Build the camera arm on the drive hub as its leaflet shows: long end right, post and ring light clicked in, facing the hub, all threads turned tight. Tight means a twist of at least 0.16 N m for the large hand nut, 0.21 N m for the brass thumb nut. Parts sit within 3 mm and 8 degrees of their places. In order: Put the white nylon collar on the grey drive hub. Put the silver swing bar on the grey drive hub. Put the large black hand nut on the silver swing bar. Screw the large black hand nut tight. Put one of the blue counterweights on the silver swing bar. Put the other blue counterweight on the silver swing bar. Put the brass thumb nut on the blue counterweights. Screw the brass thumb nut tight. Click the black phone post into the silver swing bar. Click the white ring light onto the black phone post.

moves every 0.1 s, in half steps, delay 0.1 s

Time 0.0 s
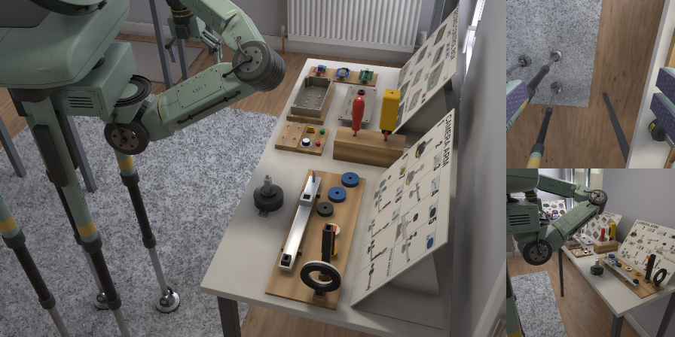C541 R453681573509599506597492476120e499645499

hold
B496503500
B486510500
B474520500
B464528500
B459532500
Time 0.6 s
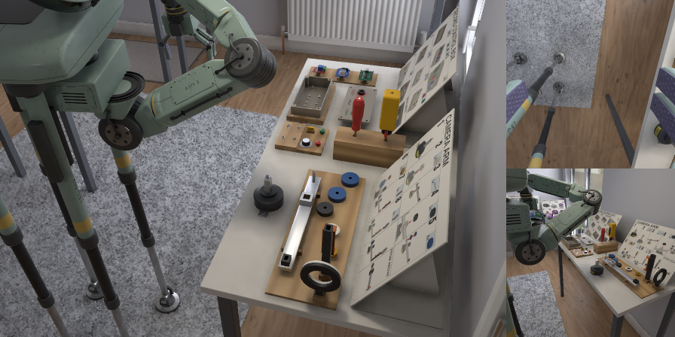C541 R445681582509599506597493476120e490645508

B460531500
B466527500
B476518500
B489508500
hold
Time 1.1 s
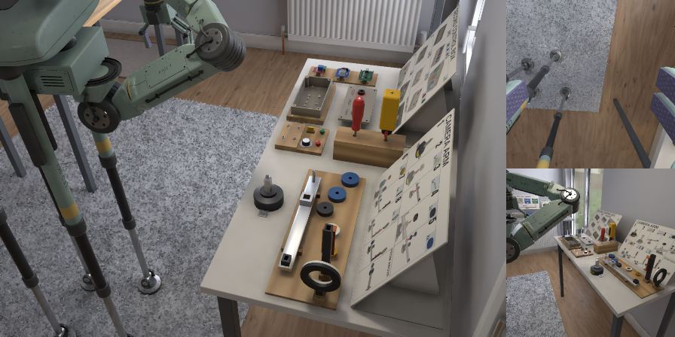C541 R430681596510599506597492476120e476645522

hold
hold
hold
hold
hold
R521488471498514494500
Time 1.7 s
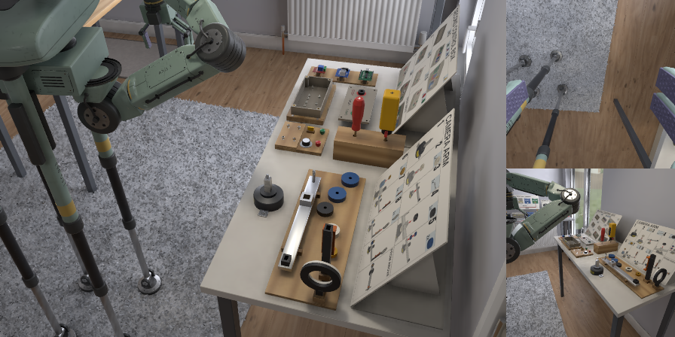C541 R431681596509599506597492476120e476645522

R543476438499528488500
R560470415499536484500
R569472405499540480460
R571476401499542480460
R573480397499542478460e442494381
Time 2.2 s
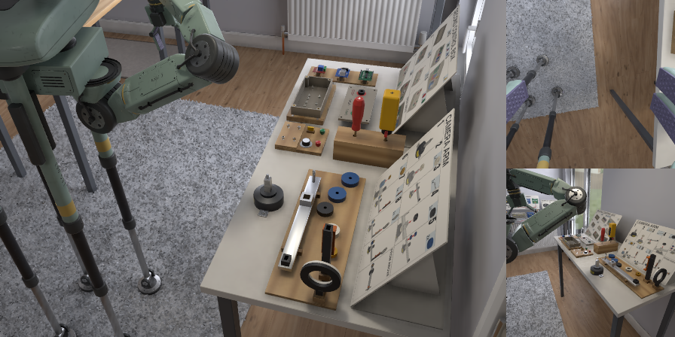C541 R445675577523597501584480450118e469644497

R573488397501540478460e416484372
R573492395503540476460e396486371
R573498393505542474460e394500383
R571504397507540476460e391508399
R573508399507538476466e400522411
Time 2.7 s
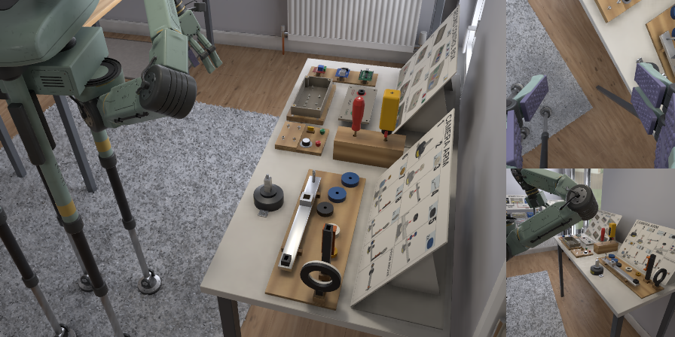C541 R464673549542591492554469422078e444644464

R573512395509536474500e394526423
R573518399511536473500e405538433
R571522399511536471500
R571528399513534471500
R571534399515532471500
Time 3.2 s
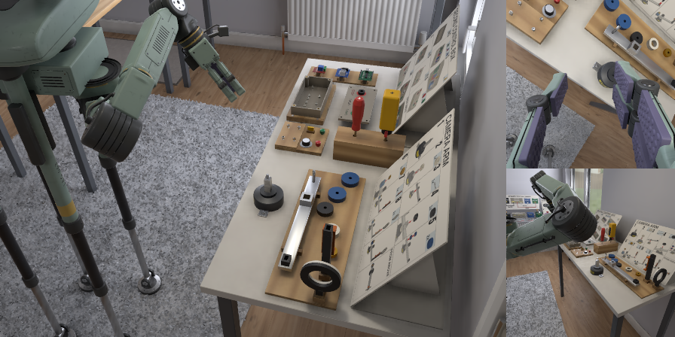C541 R484678521558580484516469406048e421656447

R571538401517532471500
R571542401520532469500
R569548405520532469500
R564550411520528469500
R556548423519524471500
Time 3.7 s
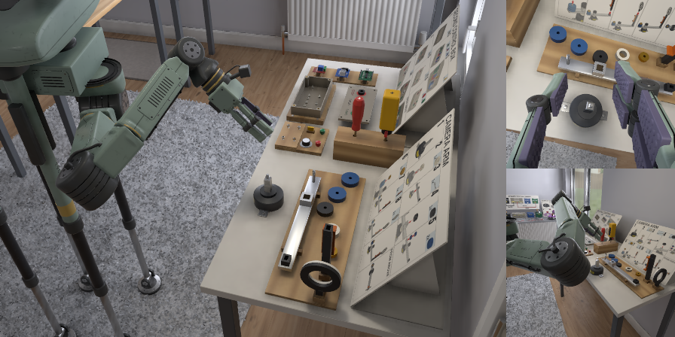C541 R501688497570568478485485402048e409675440

R545542436517520475500
R526526465509512484500
R508510490502504494500
hold
R500500502
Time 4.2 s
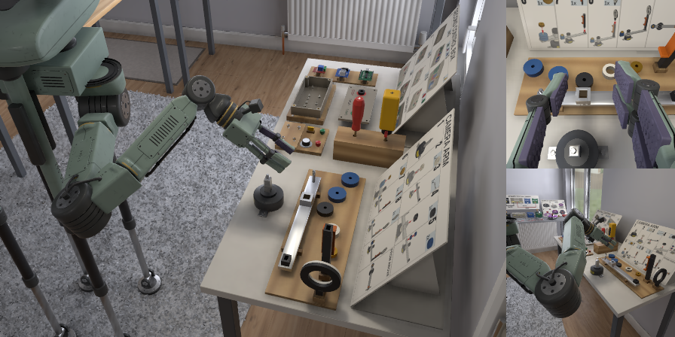C541 R511696483578557475469500405048e403691438

hold
hold
R502502500
hold
R502500500
hold
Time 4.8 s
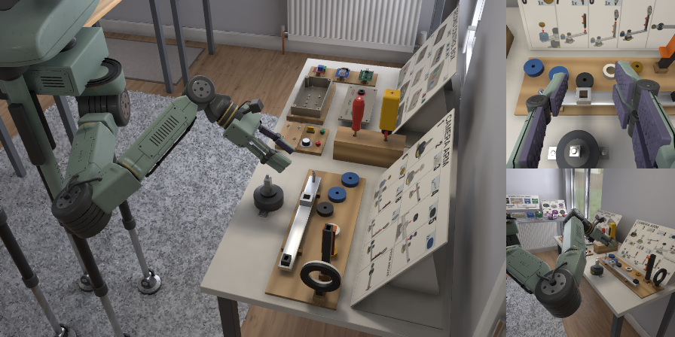C541 R511696483578557475469500405048e403691438

hold
hold
R517518487
R537538472502500506500
R554554459509500524500
R563560449514500545500
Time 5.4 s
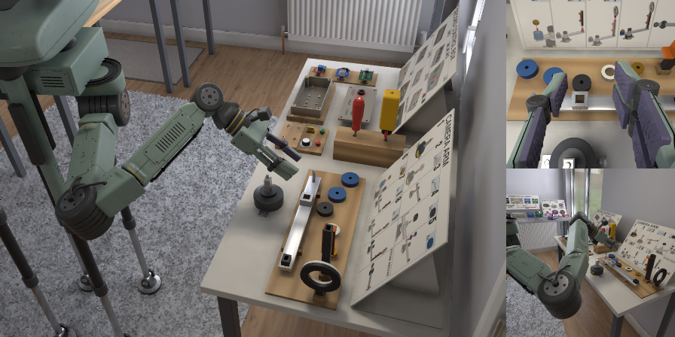C541 R518703478573564476469500405048e406693439

R567560447517500555500
R567556445519500557500
R558552453519500557500
R552550458517500557500
R542554468517500557500
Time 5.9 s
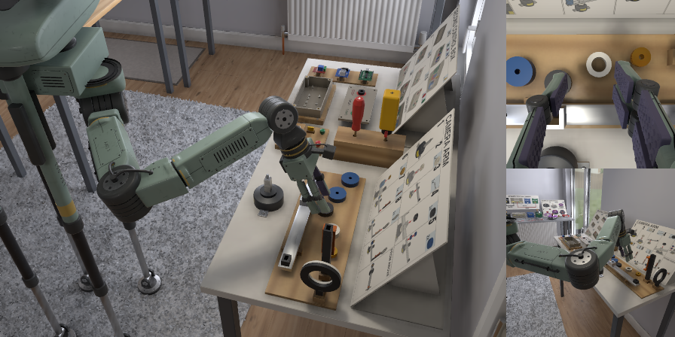C541 R535719464529595491470500405048e433683446

R527560479517500555500
R513546489512500541500
R504520496505500518500
hold
R498500500
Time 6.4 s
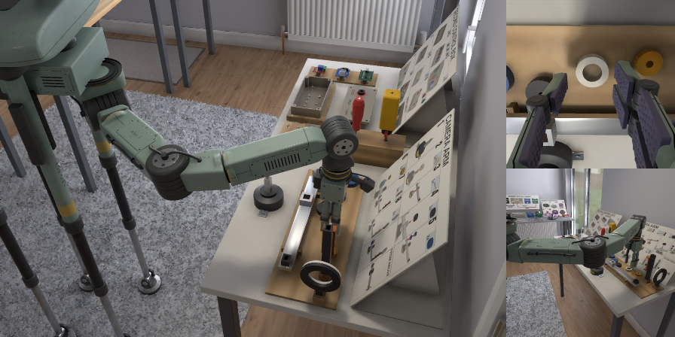C541 R539728461500600501470501405048e450682456

hold
R500510500
R500524498
R500534498
R500534498
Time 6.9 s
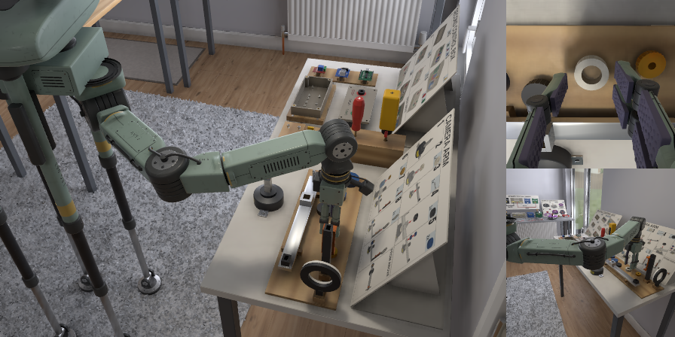C541 R539731461500600500470500405048e450684455

R500524500
R498516500
R500508500
hold
hold
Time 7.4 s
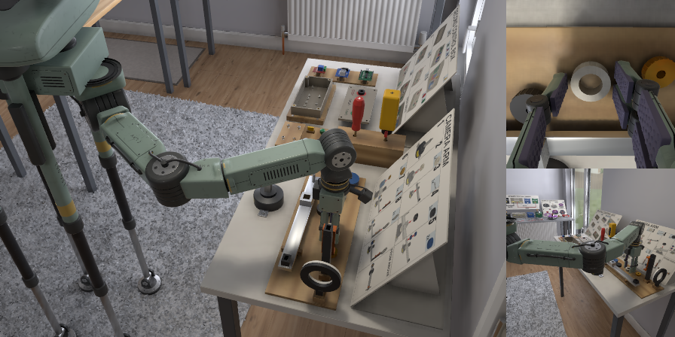C541 R539736461500600500470500405048e449687455

R500500500500500500478
hold
hold
hold
hold
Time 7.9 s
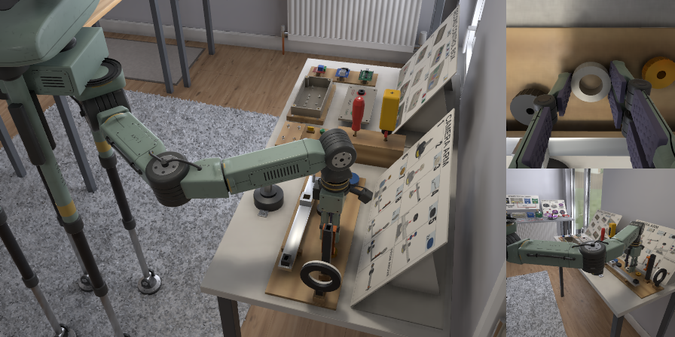C541 R539736461500600500470500405038e449687455

hold
hold
hold
R498476502
R496450504
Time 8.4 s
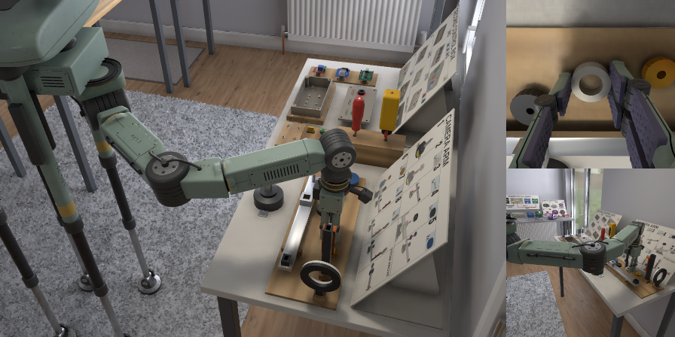C541 R539735461500600500470500405038e449686455

R483430515
R467426528e475452487
R450432540e465436482
R442444547e457440482
R437456553e455456482
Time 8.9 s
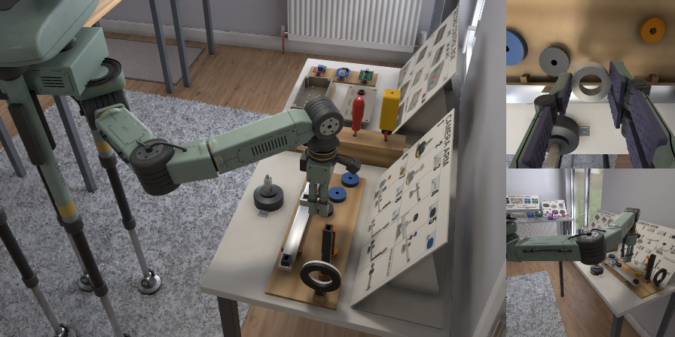C541 R529717469501600500470500405038e441672451

R431464559e455450486
R429472561e455456488
R429478561
R429488559
R429498559
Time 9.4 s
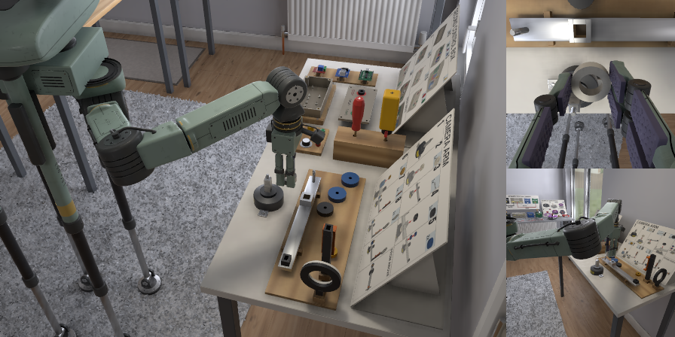C541 R510710485501600500470500405038e428663447

R444514549
R462528534
R483522515
hold
hold
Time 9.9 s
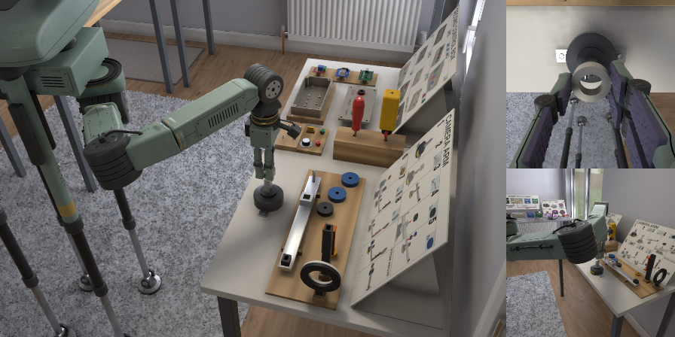C541 R501713493500600500470500405038e424664445

R500500500
hold
R500502500
R500504500
R500508500
R500510500
R500512500
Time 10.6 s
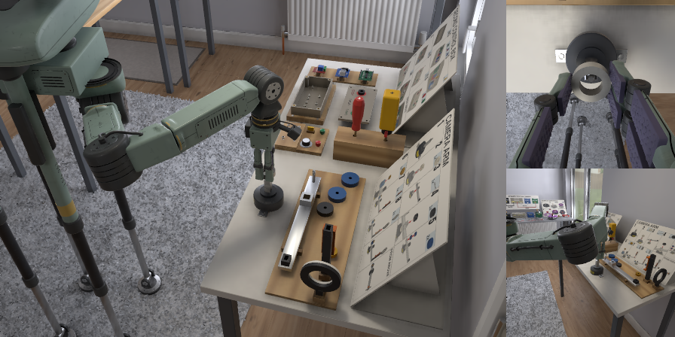C541 R501715493500600500470500405038e424665445

R500510500
R500510500
R500512500
R500512500
R500512500
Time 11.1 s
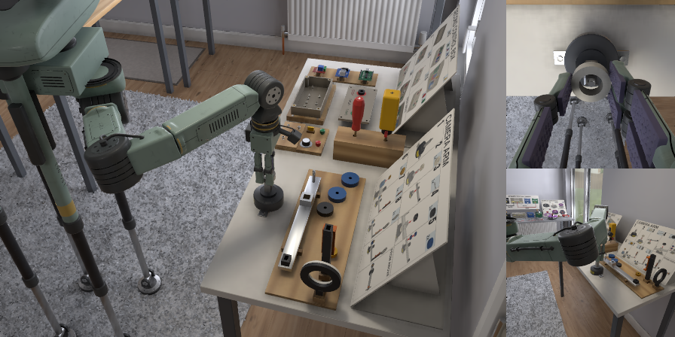C541 R501718493500600500470500405038e424666445

R500510500
R500510500
R500512500
R500512500
R500510500
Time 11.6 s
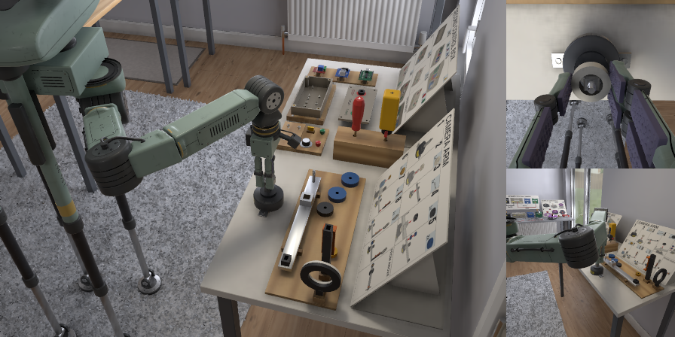C541 R501721493500600500470500405038e424668445

R500510500
R500512500
R500512500
R500512500
R500512500
